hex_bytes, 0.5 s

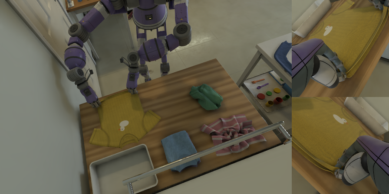R -401 857 470, 0 100 -1, 53 -1 -85, 0, tips 17 44 121, 21 56 125, 4 55 124, -12 53 122. L -181 857 548, 0 100 0, 21 0 98, 0, tips 17 -44 121, 21 -57 125, 4 -54 123, -13 -54 122. Base. Camera 872, -10 86 50, 99 11 0

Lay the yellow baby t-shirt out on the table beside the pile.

7EF8277167DA7F8803FFF80280F7F98008008008008008008007F48007DC7CB71384A806803FFF8067EF8007FE8187F57FC8107F880080C800800800800
